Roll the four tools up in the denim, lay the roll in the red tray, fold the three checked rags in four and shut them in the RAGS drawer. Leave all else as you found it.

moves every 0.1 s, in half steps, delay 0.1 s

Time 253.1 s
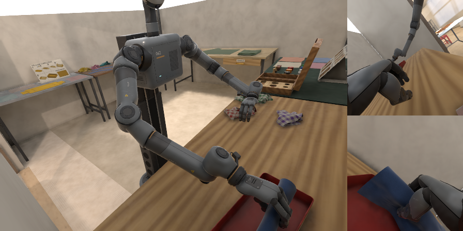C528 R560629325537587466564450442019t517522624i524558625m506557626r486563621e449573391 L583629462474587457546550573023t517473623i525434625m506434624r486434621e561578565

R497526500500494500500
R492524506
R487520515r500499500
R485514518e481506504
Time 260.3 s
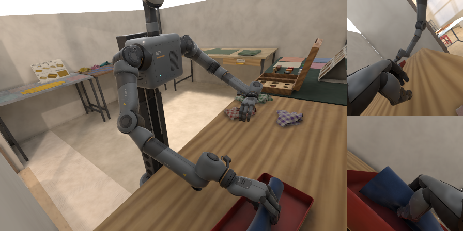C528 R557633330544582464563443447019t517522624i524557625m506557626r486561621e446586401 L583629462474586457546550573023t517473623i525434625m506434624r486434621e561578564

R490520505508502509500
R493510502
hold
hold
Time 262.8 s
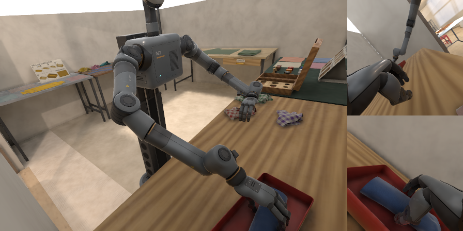C528 R555636330522596481574471439062t517507624i527586625m506586625r484586621e450561384 L583629462474586457546550573023t517473623i525434625m506434624r486434621e561578564

R500502500
hold
hold
R498492506503500505500
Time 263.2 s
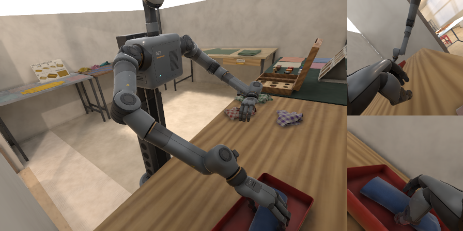C528 R555636330521596483574473438062t517507624i527586625m506586625r484586621e451560383 L583629462474587457546550573023t517473623i525434625m506434624r486434621e561578564

R494476510508500509500
R494452508509500511500
R495434509508500509500
R490428521506496508500
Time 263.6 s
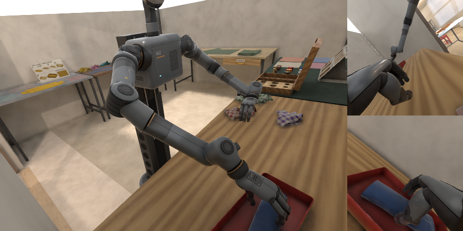C528 R554628332515598487575480437062t517507624i527586625m506586625r484586621e451551380 L583629462474586457546550573023t517473623i525434625m506434624r486434621e561578564

R483434538505490507500e473430485
R481444557502486504500e467438490
R479452569502482504500e463450495
R481466573502482504500e466466497
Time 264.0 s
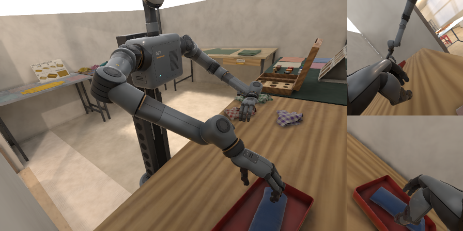C528 R551615342512599491580485443062t517507624i527586625m506586625r484586621e445537377 L583629462473586457546550573023t517473623i525434625m506434624r486434621e561578564

R485476571503484503500e472472500
R488484571503484503500
R490486570500484503500
R489492575500486503500
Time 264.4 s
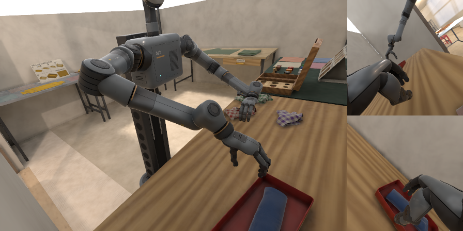C528 R547609357511599494587487453062t517507624i527586625m506586625r484586621e438530377 L583629462474586457546550573023t517473623i525434625m506434624r486434621e561578564

R490492578503486503500
R491492579503486503500
R494494581502486504500
R494496584500486503500
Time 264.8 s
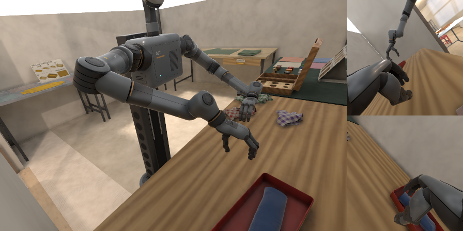C528 R545607374510599496592489462062t517507624i527586625m506586625r484586621e435528377 L583629462474586457546550573023t517473623i525434625m506434624r486434621e561578564

R496498583502486501500
R497500568502490501500e508494499
R499500551502492501500e513494500
R500502528e506498500
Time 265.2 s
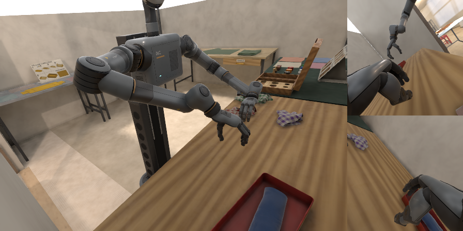C528 R545606389509600497595491469062t517507624i527586625m506586625r484586621e435528377 L583629462474586457546550573023t517473623i525434625m506434624r486434621e561578564

Re502504501
hold
hold
hold
